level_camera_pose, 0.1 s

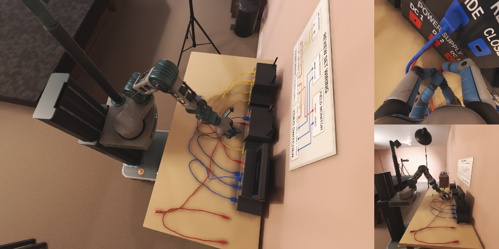R 164 1037 367, 63 77 -12, -20 0 -98, 1, tips 0 -9 158, 32 0 158, 0 10 157, 8 0 143. Base. Camera 1064, -9 92 38, 100 10 0
R541759342563577488480500402001t500500500i500500500m500500500r500500500 B500500500

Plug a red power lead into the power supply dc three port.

R541759342563576488480500402000t500506497i499500500m500493496r499500502
